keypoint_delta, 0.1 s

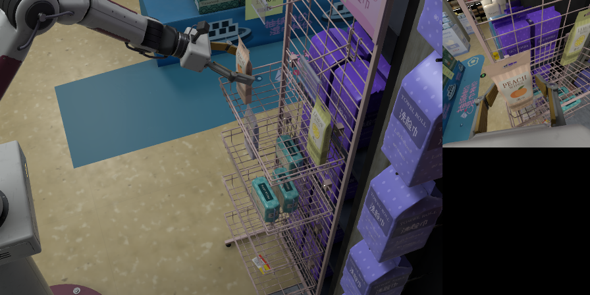R 39 1007 1112, 88 47 8, 10 0 -100, 94. Camera 1343, -2 77 64, 100 3 0

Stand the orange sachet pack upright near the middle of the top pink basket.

R508504500499500501499500501
